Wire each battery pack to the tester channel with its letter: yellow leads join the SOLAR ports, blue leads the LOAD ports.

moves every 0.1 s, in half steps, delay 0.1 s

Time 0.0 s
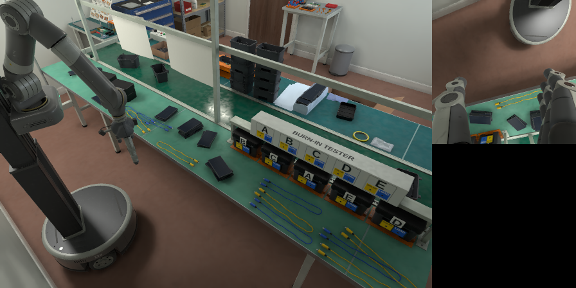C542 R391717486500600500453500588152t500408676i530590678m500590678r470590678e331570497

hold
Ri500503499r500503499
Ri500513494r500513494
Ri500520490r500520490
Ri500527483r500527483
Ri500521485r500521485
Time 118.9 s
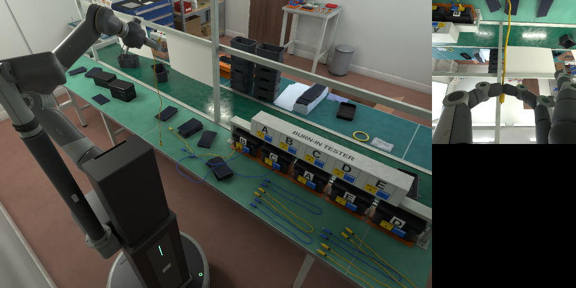C542 R428621547550562560425497566000t500486659i530607670m500507661r470607670e326636464

R499534498
R506536493
R509536490
R511538489
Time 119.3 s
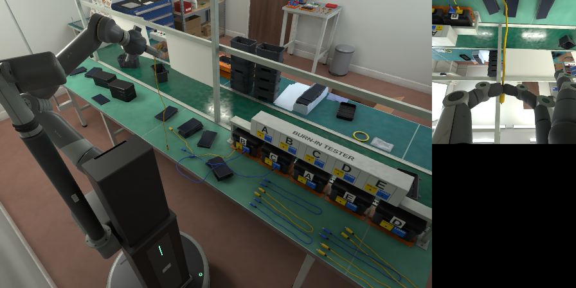C542 R428628546550561561425496566000t500486659i530607670m500507661r470607670e323641463

R520542480498500501500
R533550469495500503500
R549562457493500504500e505502512
R561572448493498504500e512496516
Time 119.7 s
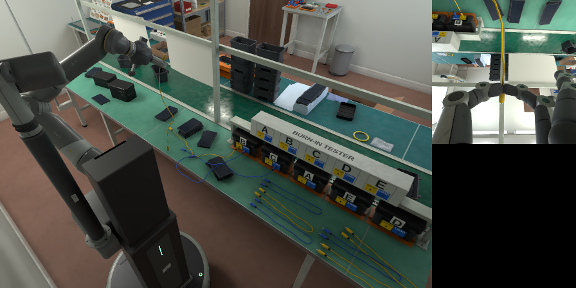C542 R434639540549564559425497566000t500486659i530607670m500507661r470607670e321643463

R569578442493498504500i500501499r500501499
R570578438492500506500i500502499r500502499
R568578437492500506500i500503498r500503498
R567578441493500504500i500504498r500503498
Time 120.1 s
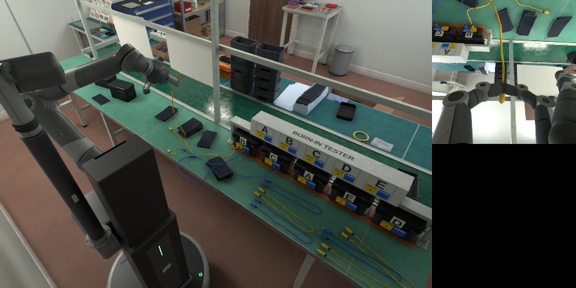C542 R449657527546569556424497565000t500486659i530609669m500507661r470609669e325640467

R568578439491500504500i500503498r500503498e543480534
R568578439491500504500i500503498r500503498e554486547
R567578441492500506500i500502498r500503498e562480546
R567578441492500506500
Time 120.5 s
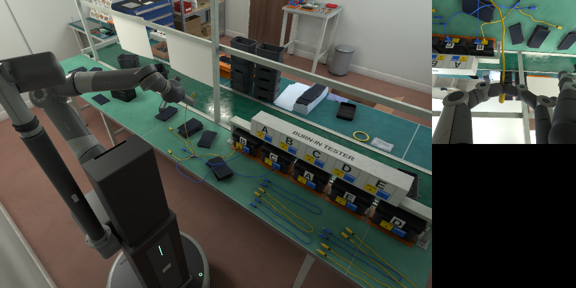C542 R465675514543574553423499564000t500486659i530613666m500507661r470612667e335635474

R568578437493500504500i500502499
R568578439491500504500
R569578442491500504500
R572578447490500506500e606474528
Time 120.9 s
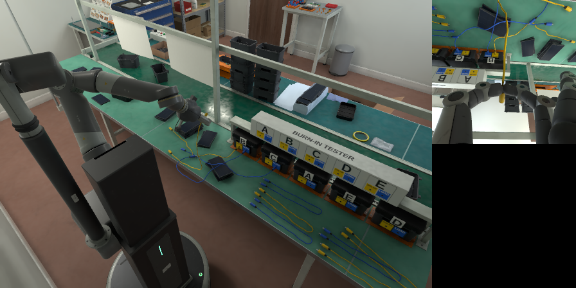C542 R480692500539578548423499563000t500486659i530615665m500507661r470614666e353627481

R572578455488500507500i500501499r500501499e610484529
R571574465486500507500e608494529
R569570473486500507500e604506530
R569570481485500509500i500499500e602520535
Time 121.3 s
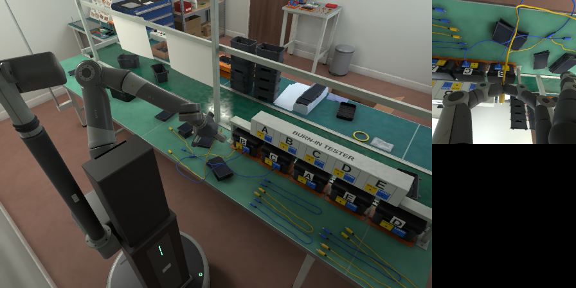C542 R496710491534584542422501563000t500486659i530616664m500507661r470614665e378623486

R572570486483502508500
R577574489481502509500
R580578488480500511500
R584582487481500509500e606558528
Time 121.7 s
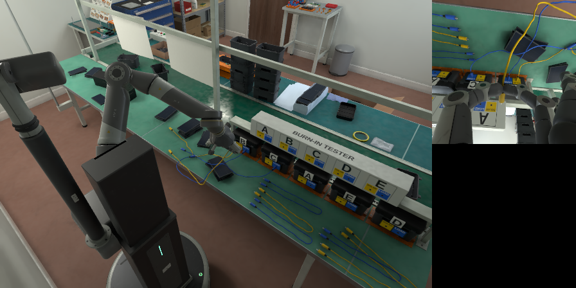C542 R512727487527591530422503562000t500486659i530614665m500507661r470614665e401629494

R586584488481502509500
R586584488478502511500
R586586490478500511500
R584586495481500509500t500505497i500500501m500493496
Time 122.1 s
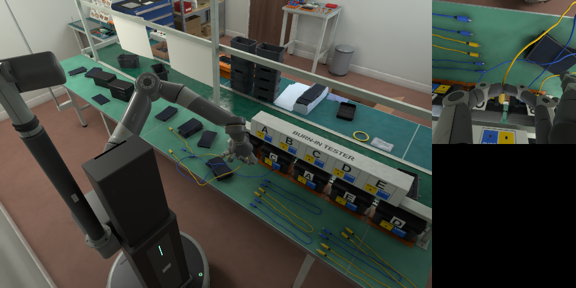C542 R531745484519597516422505562000t500486659i530614665m500507661r470615665e425644499

R581586501484502506500i500499501m500492495r500499501
R568578518491502504500t500506497i500497502m500491495r500497502
R549566534496500501500
R529544530t500507496i500496502m500490494r500496503
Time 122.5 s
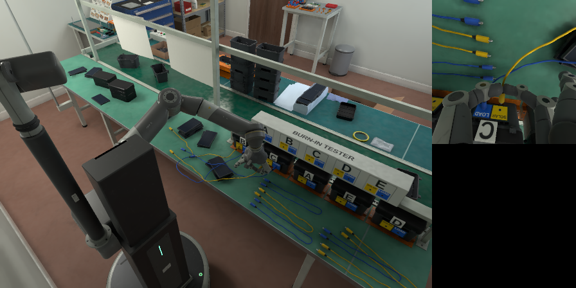C542 R547764486513599506422506562000t500486659i530612666m500507661r470613666e444663499

R515524521
R508508510i500496503m500488493r500495503
Ri500495503m500489493r500495503
Rt500506496i500493504m500490494r500493504
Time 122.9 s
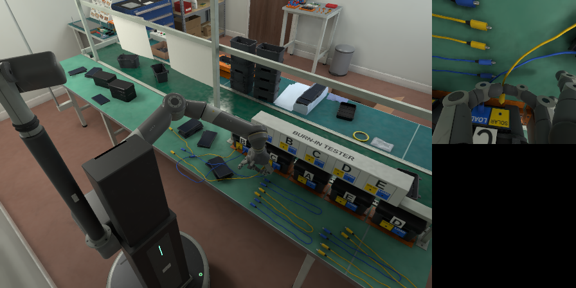C542 R550769489513599505422507562000t500486659i530608669m500507661r470608669e448669499

Ri500492505r500492504
Ri500493504r500493504
Ri500493504r500493503
hold
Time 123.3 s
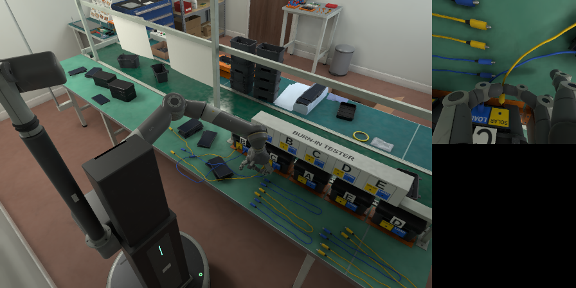C542 R550768489514599506422507562000t500486659i530600674m500507661r470600674e448669499

hold
R508496510i500498501r500498501
R516490519
R518490519
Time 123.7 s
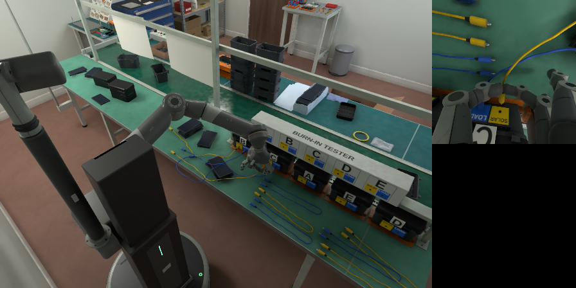C542 R551768491514599506422507562000t500486659i530596676m500507661r470595676e448669499

R516492519
R512500516
R511508513
R510512511
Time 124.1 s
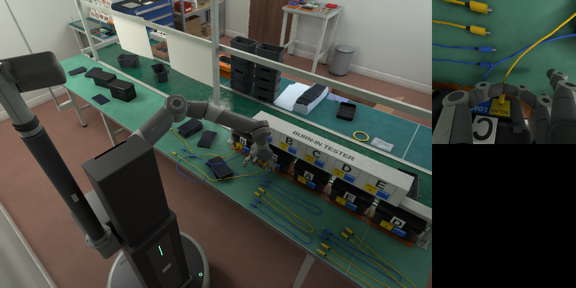C542 R555767495513599505422507562000t500486659i530595676m500507661r470595676e450670497

R510510511
R508504510
R508498510t500504497i500503498m500493496r500504498
R506492510i500508496r500509496
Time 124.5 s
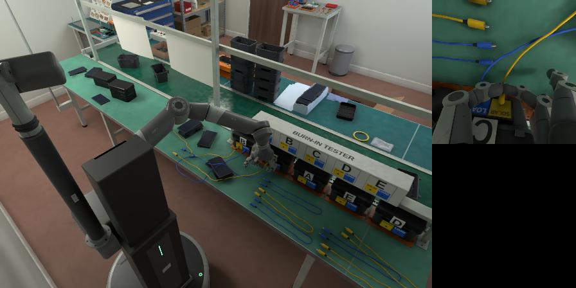C542 R556769496513599505422507562000t500486659i530595676m500507661r470595676e452673497

R503490511i500511494r500512494
R506492516i500511494r500511494
R509494521t500505497m500492495
R511494522t500506497m500491495
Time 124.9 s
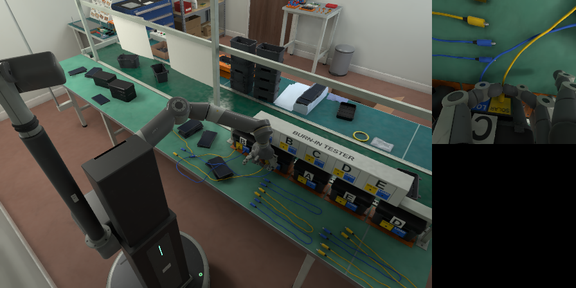C542 R557768497513599505422507562000t500485659i530607670m500507661r470607670e452673497

R512494524t500507496
Rm500490494
Rt500508495i500499500m500489493r500499500
hold
Rt500509495i500498501m500488493r500497502
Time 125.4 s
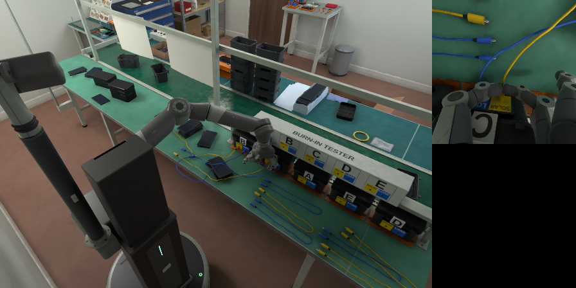C542 R557768498513599505422507562000t500485659i530608669m500507661r470608669e453673496

Ri500497502m500487492r500497502
hold
Rt500510494i500496502m500485491r500497502
R502498509t500511494i500496502r500496502
R498500501m500485490
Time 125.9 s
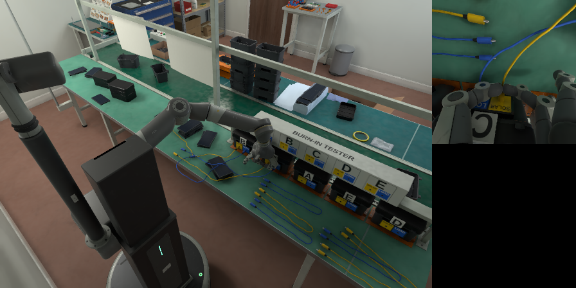C542 R557767498513599505422507562000t500485659i530605671m500507661r470605671e453673496

R496500499t500507495i500504498m500491493r500504498
Rt500500497i500513492m500502497r500514492
Rt500495499i500516489m500511499r500516489
Rt500494499i500515489m500512500r500514489
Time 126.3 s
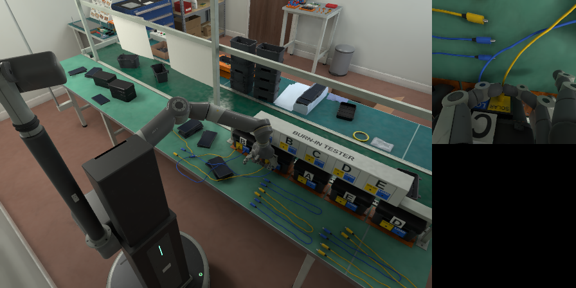C542 R557768498514599506422507562000t500485659i530608669m500507660r470609669e452673497

Rt500494500i500510492r500505495
Rt500497500i500506495m500504501
Rt500499500i500504497m500501500
hold
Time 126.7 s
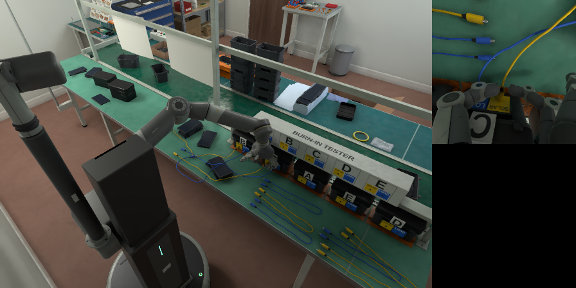C542 R557768498514599506422507562017t500479658i530623658m500519660r470616665e452672497

Rr500506495
hold
hold
R489494487r500505496
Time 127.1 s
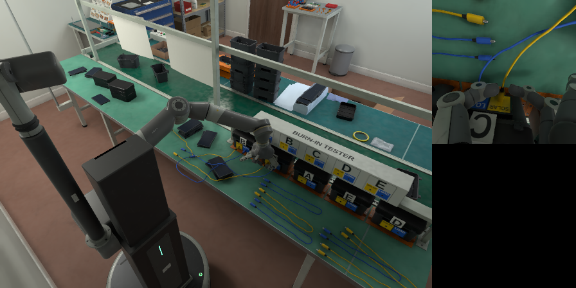C542 R557768498514599506422507562017t500479658i530625657m500519660r470618663e452672497

R476488473r500505496e480486511
R465474462r500505496
R456464457499494502500r500504496
R453456473501472502500
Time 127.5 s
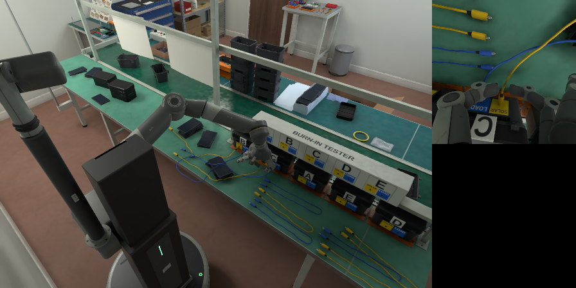C542 R551764492514599506421507561017t500479658i530625657m500519660r470623659e448669499

R456456495504452501500r500503497
R461466513505442503500
R470480521505440503500r500505496
R473488524505440503500
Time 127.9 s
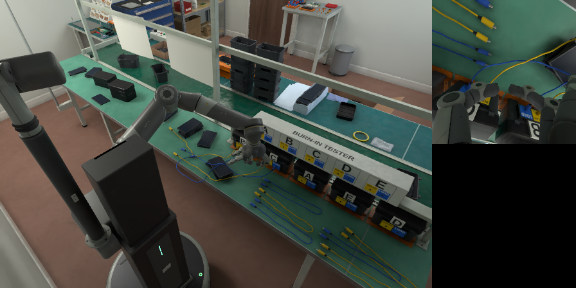C542 R542755491509599513404505528017t500479658i530625657m500519660r470622659e443658498

R472492526505440505500r500502498
R472496526505438505500
R472500526505440505500
R472500528503440505500
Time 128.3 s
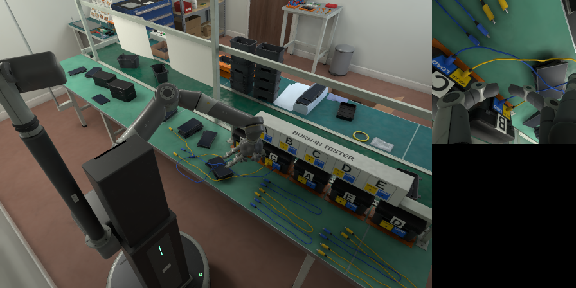C542 R535754497498598519402502481017t500479658i530625657m500519660r470625657e443654496

R472500528502440507500e509508498
R472500526502440507500e511512499
R475502524502442507500
R477500523502450507500
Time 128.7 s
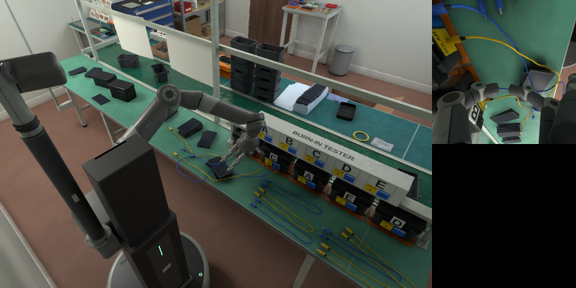C542 R529754503485598516421498439017t500479658i530625657m500519660r470625657e445655495

R481500518501460504500
R486500513499474502500
R492500506499488502500
hold
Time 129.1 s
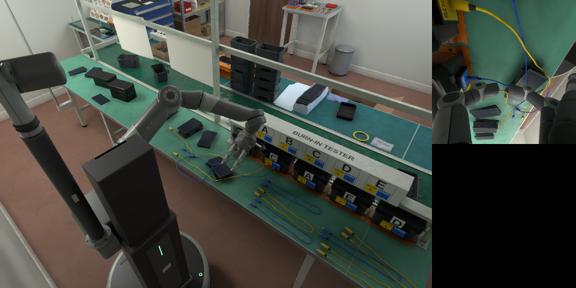C542 R525754507479597512440497420017t500479658i530625657m500519660r470625657e445657495

hold
R500500500500500500500
hold
R500500500
B497500500
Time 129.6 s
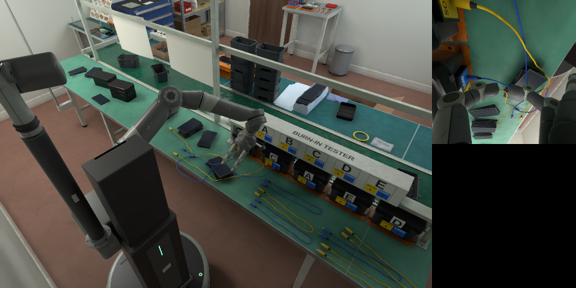C542 R525754507478597511441496419017t500479658i530625657m500519660r470625657e446657495

B491500500
B483500501
B477500501
B471500501
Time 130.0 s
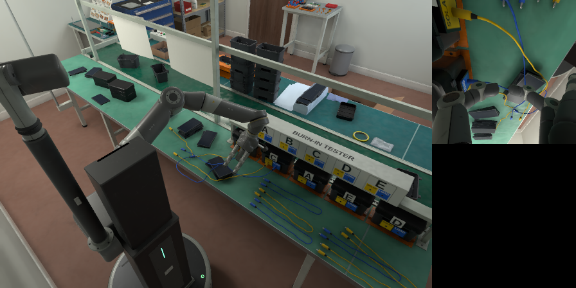C542 R528754503478597511441496419017t500479658i530625657m500519660r470625657e448657493

B465500501
B459500501
B453500501
B448500502
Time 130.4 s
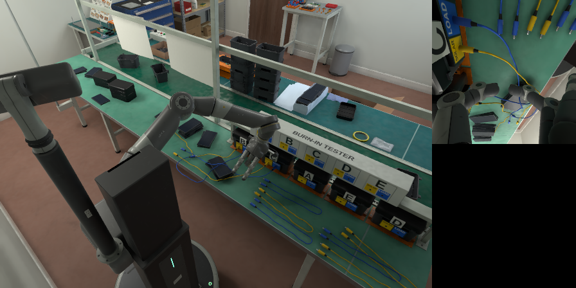C542 R540754492478597511441496419017t500479658i530625657m500519660r470625657e459657482

B444500503
B441500503
B437500502
B434500502
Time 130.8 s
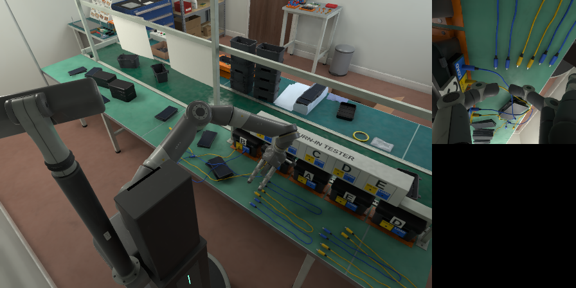C542 R558754476478597511442496419017t500479658i530625657m500519660r470625657e477657466

B432500503
B431500503
B429500503
B429500503
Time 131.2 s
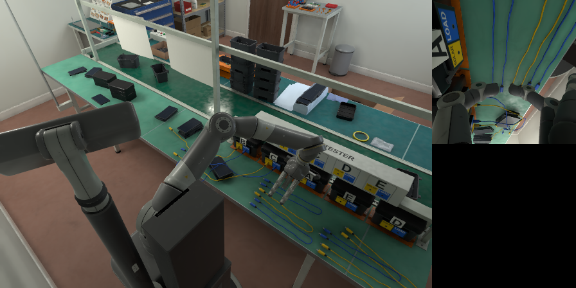C542 R580754456478597511442496418017t500479658i530625657m500519660r470625657e498657445

B430500503
B431500503
B432499503
B434499503
